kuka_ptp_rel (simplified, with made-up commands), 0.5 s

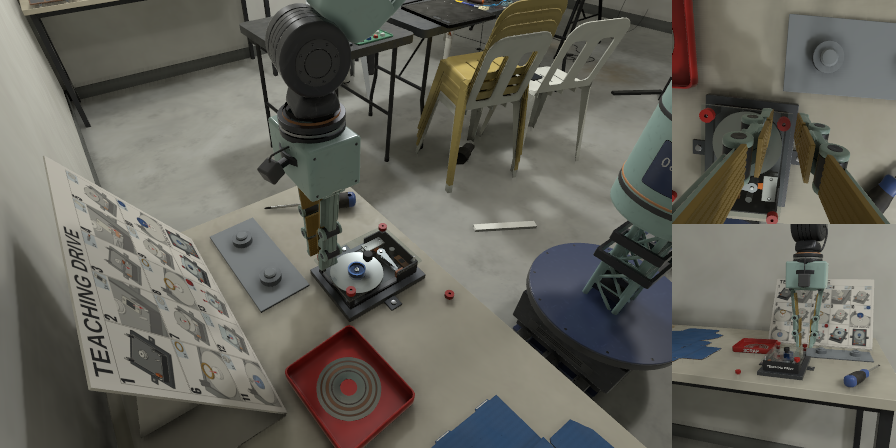R joints 14 57 76 0 48 167, 948 -226 854, 0 0 -100, -2 -100 0, 28. Torso joints 130. Base. Camera 1180 197 1360, -39 -62 -68, -84 55 -3

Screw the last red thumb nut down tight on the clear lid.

PTP_REL {A1 -0.41, A2 -1.99, A3 1.57, A4 0.00, A5 0.46, A6 -6.54}
